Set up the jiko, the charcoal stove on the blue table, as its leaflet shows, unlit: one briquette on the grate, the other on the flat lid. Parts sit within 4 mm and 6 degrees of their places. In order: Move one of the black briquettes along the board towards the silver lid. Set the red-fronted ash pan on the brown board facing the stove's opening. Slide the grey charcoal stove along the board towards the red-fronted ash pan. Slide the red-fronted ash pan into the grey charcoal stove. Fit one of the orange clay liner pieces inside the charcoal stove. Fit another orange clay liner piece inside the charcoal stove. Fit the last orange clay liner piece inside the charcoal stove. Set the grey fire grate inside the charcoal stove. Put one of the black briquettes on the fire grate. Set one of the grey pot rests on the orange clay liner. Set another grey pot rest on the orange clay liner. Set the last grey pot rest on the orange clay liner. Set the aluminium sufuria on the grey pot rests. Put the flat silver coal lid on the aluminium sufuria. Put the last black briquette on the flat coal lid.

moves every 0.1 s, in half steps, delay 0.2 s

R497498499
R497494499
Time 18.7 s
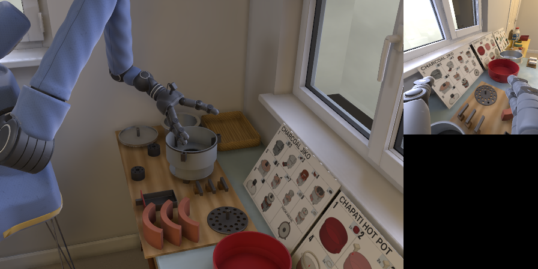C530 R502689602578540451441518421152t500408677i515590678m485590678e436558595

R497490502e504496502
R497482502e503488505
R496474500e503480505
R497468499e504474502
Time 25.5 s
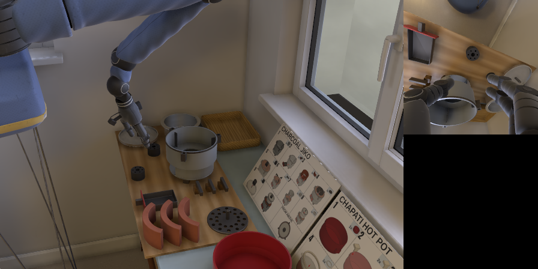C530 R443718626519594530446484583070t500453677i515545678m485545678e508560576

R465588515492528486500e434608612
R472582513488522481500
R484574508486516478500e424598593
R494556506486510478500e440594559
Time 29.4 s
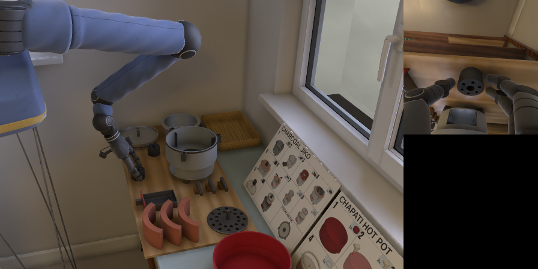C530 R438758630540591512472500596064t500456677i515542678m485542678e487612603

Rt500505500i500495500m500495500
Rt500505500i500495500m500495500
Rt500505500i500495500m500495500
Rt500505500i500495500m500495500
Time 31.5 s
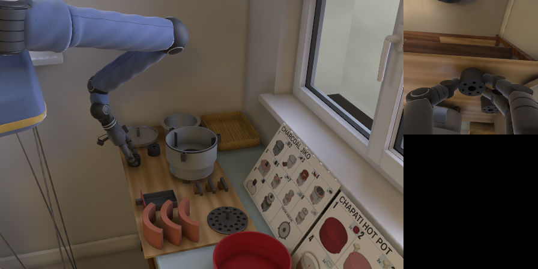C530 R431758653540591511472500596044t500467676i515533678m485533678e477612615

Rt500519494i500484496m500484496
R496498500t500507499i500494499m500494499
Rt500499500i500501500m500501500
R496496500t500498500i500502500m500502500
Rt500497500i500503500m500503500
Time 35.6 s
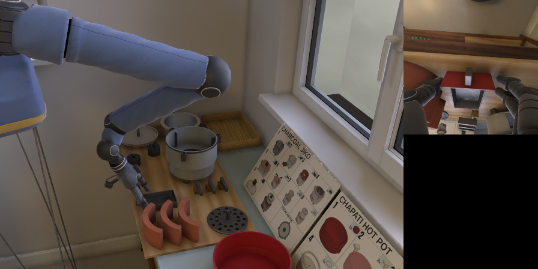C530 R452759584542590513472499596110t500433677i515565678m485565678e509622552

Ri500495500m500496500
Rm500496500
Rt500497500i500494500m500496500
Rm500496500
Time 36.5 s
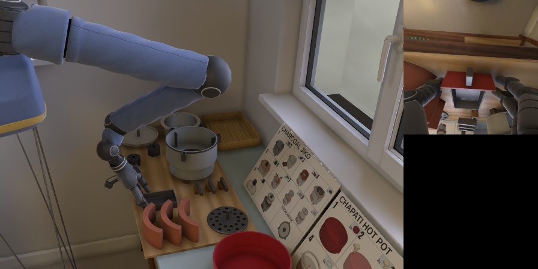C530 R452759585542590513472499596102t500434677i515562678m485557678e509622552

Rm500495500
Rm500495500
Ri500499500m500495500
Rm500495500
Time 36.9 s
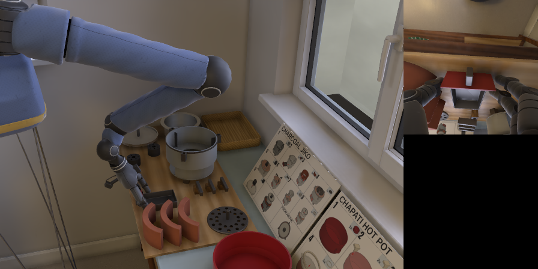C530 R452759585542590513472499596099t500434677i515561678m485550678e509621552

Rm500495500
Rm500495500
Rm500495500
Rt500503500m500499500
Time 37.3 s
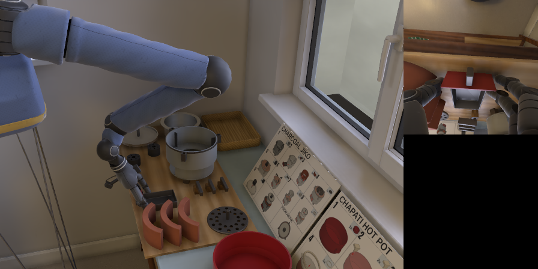C530 R452759584542590513472499596097t500434677i515562678m485545678e509621552

Rt500513500i500493501m500495499
Rt500524499i500484500m500487497
Rt500531497i500476499m500478495
Rt500524497m500481496
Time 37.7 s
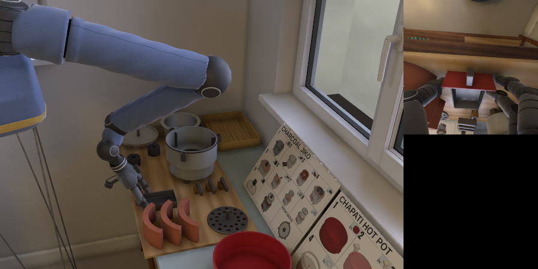C530 R452759585542590513472499596083t500445677i515559678m485542678e509621552

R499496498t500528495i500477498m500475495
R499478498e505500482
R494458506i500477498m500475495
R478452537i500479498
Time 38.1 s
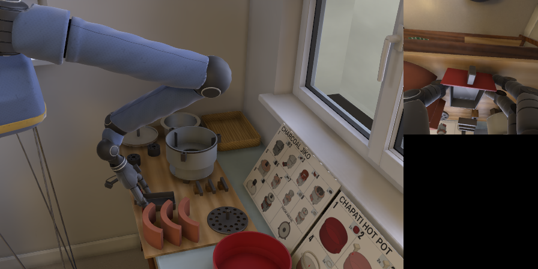C530 R452758584542590513472499596078t500447676i515554678m485541678e509622550

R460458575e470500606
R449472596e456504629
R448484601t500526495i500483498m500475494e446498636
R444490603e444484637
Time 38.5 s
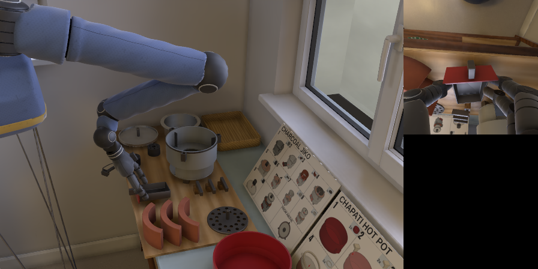C530 R447750594541590513472499596068t500452676i515547678m485539678e507621560

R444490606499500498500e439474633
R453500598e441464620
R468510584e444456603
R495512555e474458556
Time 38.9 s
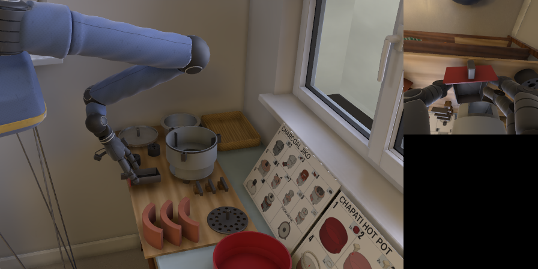C530 R436749616542590512472500596068t500452676i515546678m485538678e494619590

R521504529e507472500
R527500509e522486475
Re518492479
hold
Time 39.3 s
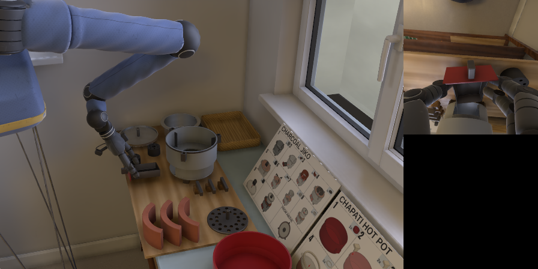C530 R437752626543590512472501596068t500452676i515546678m485539678e487612604

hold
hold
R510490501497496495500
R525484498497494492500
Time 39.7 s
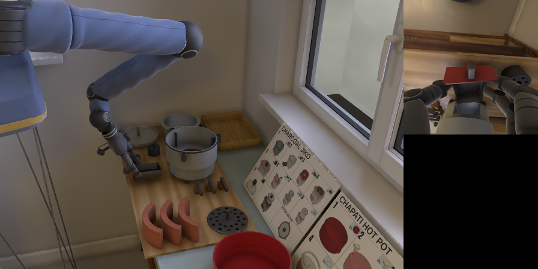C530 R438752626542590512472500596068t500451676i515546678m485539678e489611602

R532486501499496494500
R527494505
R515496505
R504496502
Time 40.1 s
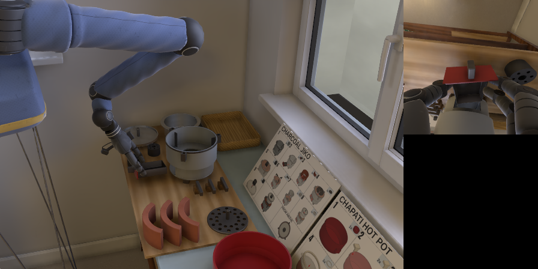C530 R443750627545589512469502595068t500451676i515546678m485539678e490608602

hold
hold
hold
hold
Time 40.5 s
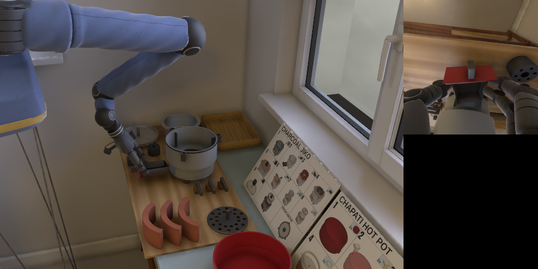C530 R445750627545589512469503595068t500451676i515546678m485539678e491608600

R503496501502500511500
R508494502503500520500
R514492503502500515500
R510492505e531502448
R511496507501500502500e525518449
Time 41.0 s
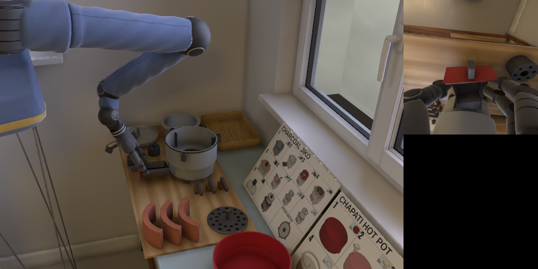C530 R445750627539591512470500595069t500451676i515546678m485539678e496606592

R514496508e521516454
R524496508
R535498511
R546500514e524508445
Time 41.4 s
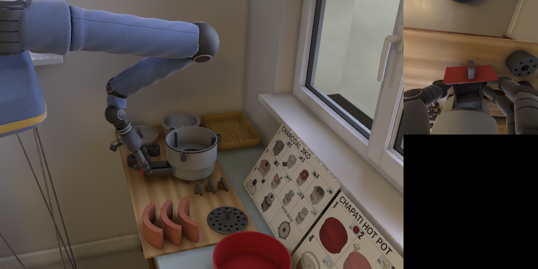C530 R448749628536592513470499595068t500451676i515546678m485539678e501607584

R548498512e526520432
R547498511
R545500512
R537500514
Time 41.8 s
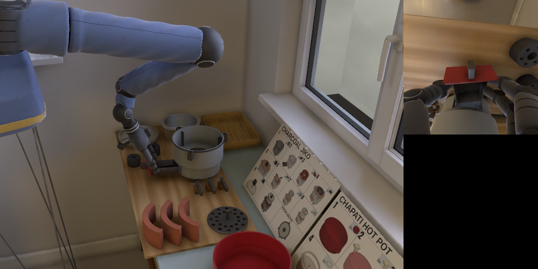C530 R457749631536592513470498595068t500452676i515546678m485539679e506609572

R531500511
hold
R508498502
hold
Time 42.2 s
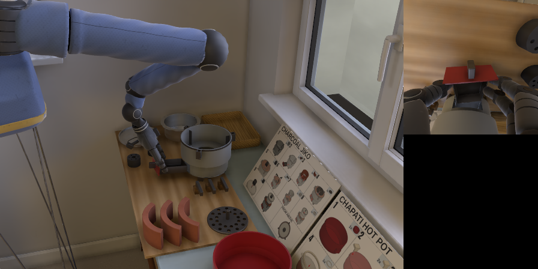C530 R464749633536592513470499595068t500452676i515546678m485539679e507608569

Rm500473493
R496496500
hold
hold
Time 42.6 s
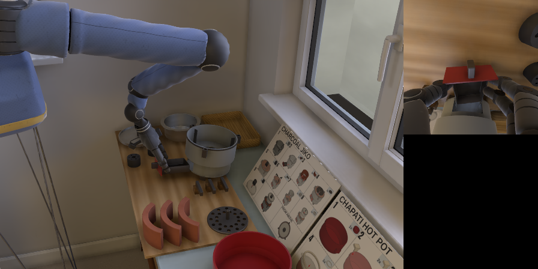C530 R466750633536592513470498595068t500452676i515546678m485539679e508608569

R496496500
hold
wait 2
R479496497
R460496489
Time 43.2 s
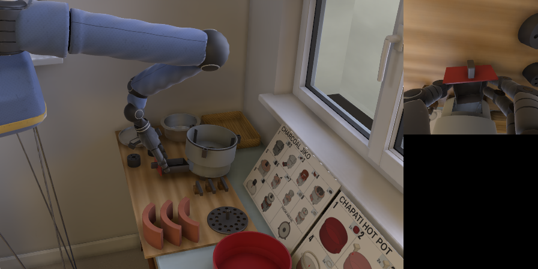C530 R465750633537592513470498595068t500452676i515546678m485539679e508608569

R446500482505502497500e489520516
R442504475511504495500e485528514
R436510469515506493500e485544510
R436512469516508495500e480550510
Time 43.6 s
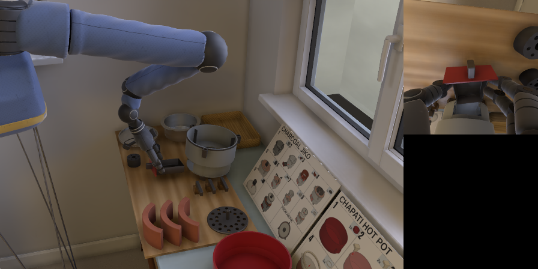C530 R459750631537592515470497595068t500452676i515546678m485539679e506610571

R445516473513506494500e480548513
R457520480510504496500e478544509
R472522489505502497500e487534501
R485520495e492522498
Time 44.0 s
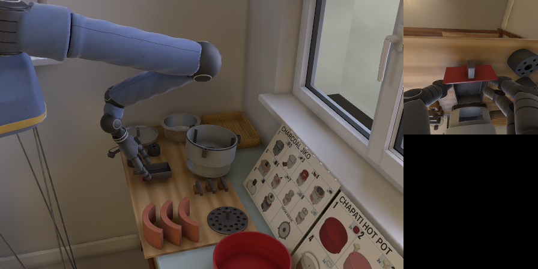C530 R447753625541589522474488596068t500452676i515546678m485539679e502620574

R492510498e498510497
R494502499e502500496
R497498499500500500500e504496495
R497498499
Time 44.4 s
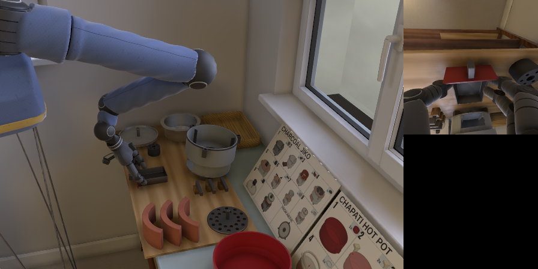C530 R443757623542587524475485596068t500452676i515546678m485539679e499626575

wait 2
Rt500519497i500488499m500479495
R496498500t500507500i500496500m500493499
Rt500499500i500501500m500501500
R496496500t500498500i500502500m500502500
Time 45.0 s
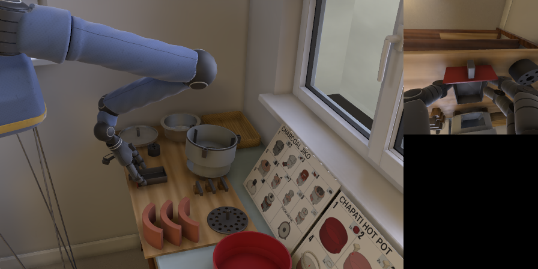C530 R443757623542587525475485596068t500451676i515546678m485539679e500625575

Rt500497500i500503500m500504500
Rt500496500i500504500m500505500
R498494501t500488500i500512500m500518500
R498490501t500490500m500518500
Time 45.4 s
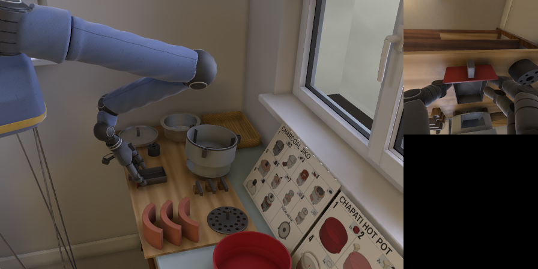C530 R443757623542588524475485596073t500449676i515548678m485541679e499626575

R501476502t500494500i500507500m500513499
R504460502t500499500
R507444503e514458503
R507438503e511454507
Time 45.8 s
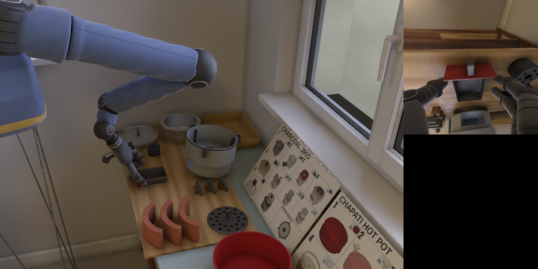C530 R443755623542588524475485596098t500438676i515559678m485558679e500624575

R505456504e509466504
Re505488497
hold
hold
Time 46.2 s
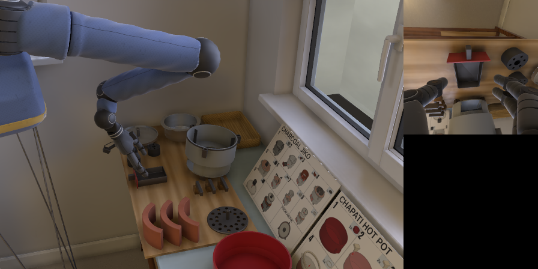C530 R445744624542588525475485596098t500439676i515559678m485559678e502616577

hold
hold
R498476501500496504500t500510500i500492500m500491500
R504454502499492510500t500514500i500488500m500488500
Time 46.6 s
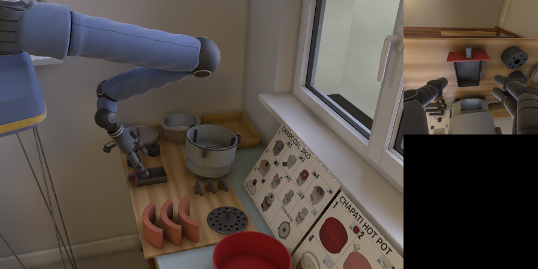C530 R445744624542588524475485596098t500439676i515559678m485559678e502616577

R518438505495480515500i500488500m500488500
R528432511492468514500t500511500i500488500m500488500e561412386
R537432514490458511500t500511500i500488500m500488500e553414384
R546440521490448504500t500511500i500488500m500488500e541422392
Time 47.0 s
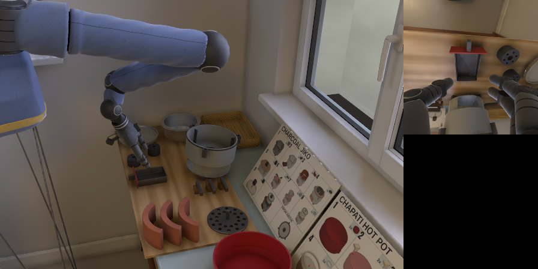C530 R448735625533591526467486593074t500452676i515548678m485548678e508609567

R555450524491442496500t500512500i500488500m500488500e533432402
R562458527490436488500t500501500i500498500m500499500e523436427
R566462527486430481500t500509498i500493498m500493498e514436454
R571462526482428476500t500505500i500495500m500495500e509434473
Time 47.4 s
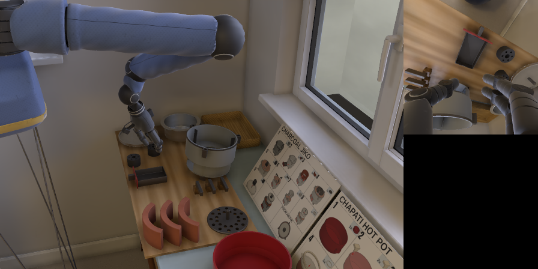C530 R460723630523593530430495571045t500465676i515533678m485533678e517588547

R571462526481430477500t500508498i500493499m500493499e507432484
R569464527474430485500t500499501i500500501m500501501e502428496
R569464527464430495500t500503500i500498500m500498500e496430509
R567470529459432509500t500511497i500492498m500492498e500472496
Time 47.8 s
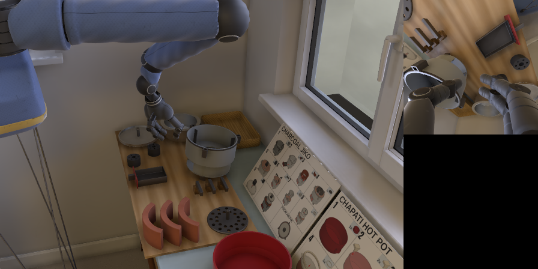C530 R474717634523593529406514532034t500471675i515528677m485528677e518578545

R561478526457436525500t500501500i500499500m500499500e500518500
R546494516463454531500t500496502i500502501e497530518
R524510511474474526500
R507510507485488514500t500496501m500502501
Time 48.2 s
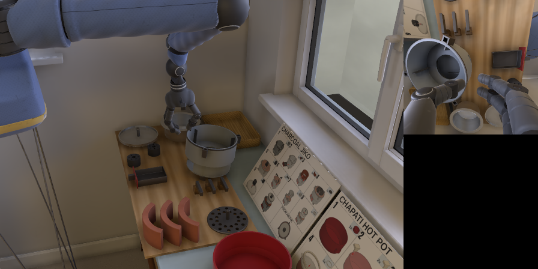C530 R487712639504600508402506481027t500476675i515525677m485526677e518571545

hold
hold
R497498499
hold
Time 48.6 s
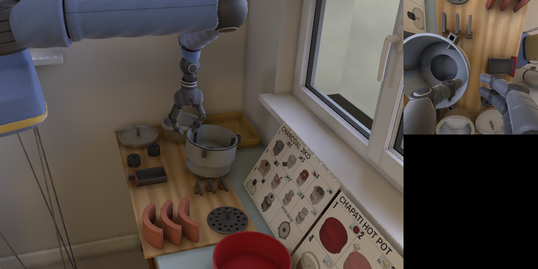C530 R489714640495600499404495473036t500470677i515528678m485529678e517573551

hold
R497498502
hold
hold
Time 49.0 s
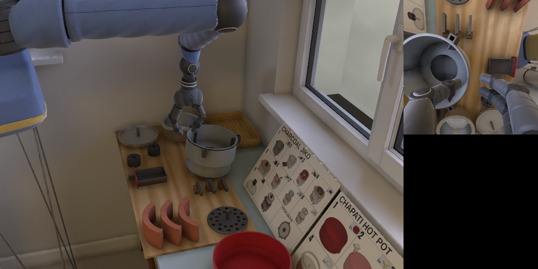C530 R489715640495600499404495473036t500470677i515528678m485529678e517573551

R498510501
R502526503
R502538503
R501542502
